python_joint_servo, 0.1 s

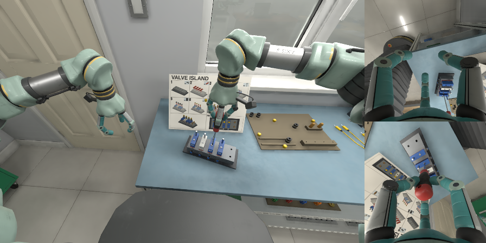R joints 103 26 -94 98 -114 110 110, 492 -97 1022, -1 -1 -100, -29 96 -1, 25, tips 0 -22 146, 17 9 145, -19 9 146. L joints 88 54 -80 111 -130 122 32, 458 278 980, 0 1 -100, 96 27 0, 62, tips 0 39 147, 34 -19 146, -34 -20 146. Torso joints 358. Base. Head 5 46. Camera 107 8 1393, 69 6 -72, 8 -100 0
right.servo_j([1.796, 0.452, -1.646, 1.714, -1.991, 1.924, 1.912])
right.gripper.move(0.025)
right.move_thumb(0.000, -0.022, 0.146)
right.move_index(0.017, 0.009, 0.145)
right.move_middle(-0.019, 0.009, 0.146)
left.servo_j([1.540, 0.935, -1.404, 1.945, -2.272, 2.123, 0.550])
left.gripper.move(0.062)
left.move_thumb(0.000, 0.039, 0.147)
left.move_index(0.034, -0.019, 0.146)
left.move_middle(-0.034, -0.020, 0.146)
torso.move(0.358)
base.move(0.000, 0.000, 0.000)
head.move(0.082, 0.798)

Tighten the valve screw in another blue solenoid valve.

right.servo_j([1.839, 0.456, -1.707, 1.729, -1.936, 1.856, 1.332])
right.gripper.move(0.010)
right.move_thumb(-0.002, 0.000, 0.134)
right.move_index(0.005, 0.000, 0.139)
right.move_middle(0.002, -0.012, 0.130)
